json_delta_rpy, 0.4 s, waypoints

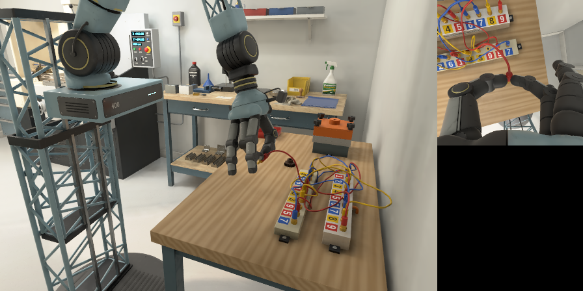R 624 -64 1058, 32 -19 -93, -35 -94 7, 5, tips 0 -17 158, 30 94 177, 0 11 161, -30 94 177. Base. Camera 752 -766 1350, -31 88 -35, 94 33 0

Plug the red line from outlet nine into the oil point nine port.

{"arm": {"position": {"x": 11.6, "y": 3.8, "z": 3.0}, "rotation": {"roll": -1.6, "pitch": -4.9, "yaw": -6.5}, "grip": 0.00, "thumb": {"thumb_x": 0.0, "thumb_y": 15.5, "thumb_z": -11.1}, "index": {"index_x": 0.0, "index_y": -1.3, "index_z": 0.4}, "middle": {"middle_x": 0.0, "middle_y": -23.5, "middle_z": -16.0}, "ring": {"ring_x": 0.0, "ring_y": -2.0, "ring_z": 0.6}}}
